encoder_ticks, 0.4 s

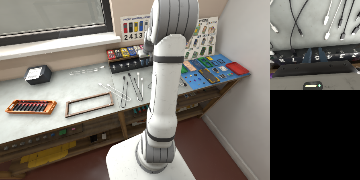R joints 24 22 104 7 40 -22, 583 -208 74, 26 -3 -96, 10 99 0, 25. Torso joints 325. Base. Camera -6 120 572, 59 -25 -77, -39 -92 0
2315,2293,3231,2127,2502,1795,25,325,0,0,2048

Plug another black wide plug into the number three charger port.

2196,2242,3306,2083,2471,1937,25,325,0,0,2048
